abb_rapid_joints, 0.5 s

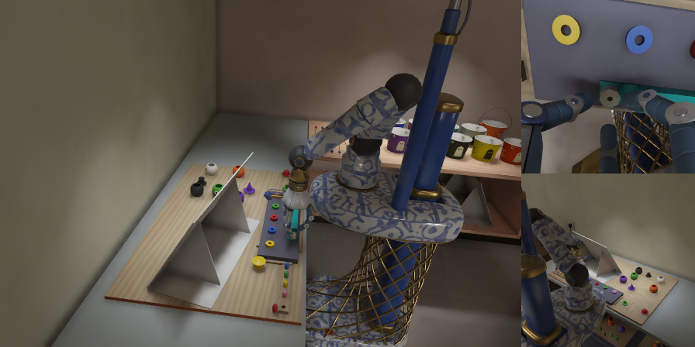R joints -102 43 -65 133 61 45 106, 281 245 84, -1 0 -100, -39 -92 0, 34, tips 0 -25 147, 22 12 147, -21 13 146. Torso joints 556. Base. Camera 309 1219 787, 8 -88 -47, -99 -12 6
MoveAbsJ [-102.3,42.9,-64.7,132.6,60.7,45.3,106.2], vmax, fine, tool0;
g_MoveTo 34.2;
Set_thumb [0.0,-25.5,146.8];
Set_index [21.8,12.4,146.5];
Set_middle [-21.2,12.9,146.0];
Set_torso [555.9];
Set_base [0.0,0.0,0.0];

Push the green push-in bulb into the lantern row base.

MoveAbsJ [-101.6,45.0,-59.1,116.9,52.9,50.7,99.0], vmax, fine, tool0;
g_MoveTo 19.7;
Set_thumb [0.0,-16.4,144.8];
Set_index [13.6,7.8,144.1];
Set_middle [-13.8,7.8,144.4];
Set_base [0.1,0.0,0.0];
